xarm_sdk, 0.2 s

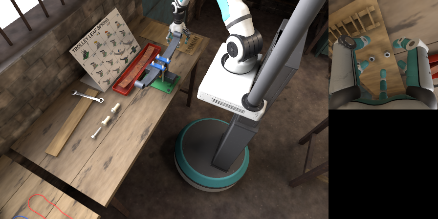R 491 -302 903, 0 0 -100, 97 24 0, 89, tips 0 -59 147, 47 -15 147, 29 40 147, -29 39 147, -48 -15 147. Base. Camera 34 795 1923, 24 -47 -85, -89 -45 0
arm.set_servo_cartesian([490.7, -302.4, 902.6, -179.9, -0.2, 104.1])
arm.set_gripper_position(477)
arm.move_thumb(0.0, -59.1, 146.9)
arm.move_index(46.5, -14.8, 146.6)
arm.move_middle(28.8, 40.0, 146.9)
arm.move_ring(-28.6, 39.4, 146.8)
arm.move_little(-47.5, -15.1, 146.8)
base.move(0.0, 0.0, 0.0)

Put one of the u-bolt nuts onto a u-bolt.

arm.set_servo_cartesian([499.7, -293.5, 898.6, -180.1, -0.1, 104.0])
arm.set_gripper_position(373)
arm.move_thumb(0.0, -50.1, 146.9)
arm.move_index(35.5, -11.8, 146.6)
arm.move_middle(21.8, 30.0, 146.9)
arm.move_ring(-21.6, 29.4, 146.8)
arm.move_little(-35.5, -12.1, 146.8)
base.move(0.0, 0.1, 0.0)
